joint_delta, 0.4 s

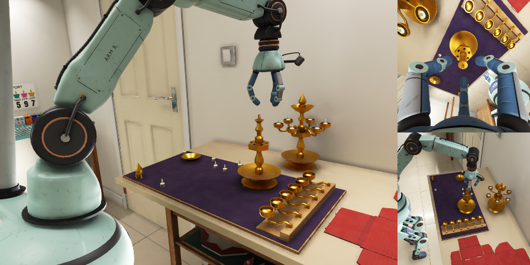R joints 26 24 71 4 76 155, 495 -232 292, 1 0 -100, -100 2 -1, 50, tips 0 -33 146, 28 17 146, -28 17 146. Torso joints 245. Base. Camera -299 -571 418, 76 60 -25, 60 -79 -6

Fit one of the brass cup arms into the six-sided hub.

R542623422508462471500t500500500i500500500m501500500 B500500500
